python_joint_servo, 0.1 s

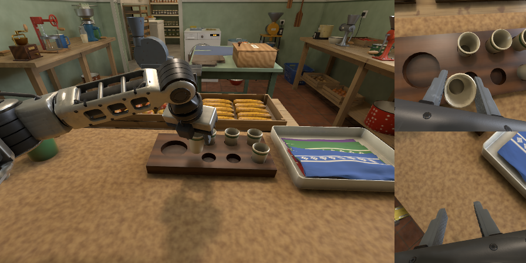R joints 92 79 -73 117 113 -86 -31, 376 -265 933, 12 40 -91, 95 -30 0, 46. L joints 83 38 -75 105 62 -86 57, 531 130 877, 49 -6 -87, -12 -99 0, 43. Torso joints 274. Base. Head 15 33. Camera 126 23 1167, 81 22 -54, 26 -97 0
right.servo_j([1.606, 1.370, -1.268, 2.044, 1.966, -1.498, -0.541])
right.gripper.move(0.046)
left.servo_j([1.452, 0.664, -1.314, 1.826, 1.089, -1.496, 0.999])
left.gripper.move(0.043)
torso.move(0.274)
base.move(0.000, 0.000, 0.000)
head.move(0.263, 0.575)

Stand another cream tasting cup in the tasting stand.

right.servo_j([1.610, 1.369, -1.265, 2.042, 1.969, -1.503, -0.540])
left.servo_j([1.475, 0.545, -1.339, 1.741, 1.082, -1.477, 0.980])
left.gripper.move(0.040)
torso.move(0.272)
